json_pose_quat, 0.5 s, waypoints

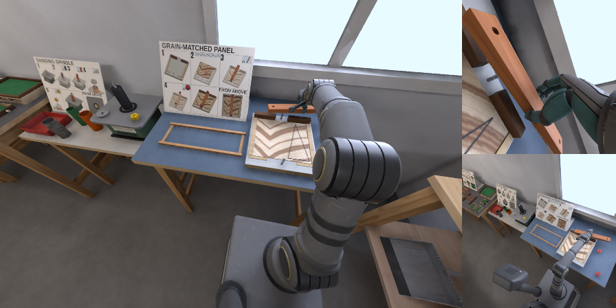R 618 -29 957, 24 -29 -93, 96 20 19, 31, tips 14 17 104, 20 60 105, 5 61 105. Base. Camera 12 172 1371, 58 11 -80, 18 -98 0
{"arm": {"position": [0.618, -0.029, 0.957], "rotation": [0.188, 0.632, 0.751, -0.033], "gripper": 0.031, "thumb": [0.014, 0.017, 0.104], "index": [0.020, 0.060, 0.105], "middle": [0.005, 0.061, 0.105]}, "base": [0.000, 0.000, 0.000]}

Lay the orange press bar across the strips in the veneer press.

{"arm": {"position": [0.574, -0.005, 0.962], "rotation": [0.194, 0.456, 0.869, 0.002], "gripper": 0.016, "thumb": [0.015, 0.043, 0.096], "index": [0.019, 0.045, 0.101], "middle": [0.004, 0.048, 0.101]}}
